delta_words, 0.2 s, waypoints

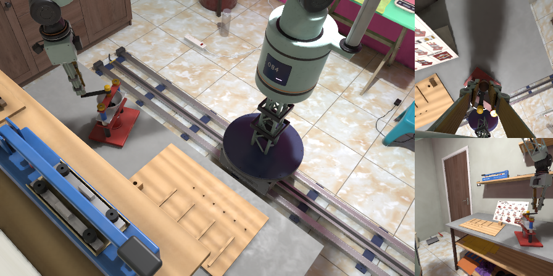R -399 999 951, 8 100 2, -26 0 97, 28. Camera 1262, 6 80 59, 100 -7 0

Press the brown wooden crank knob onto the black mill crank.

R close 9
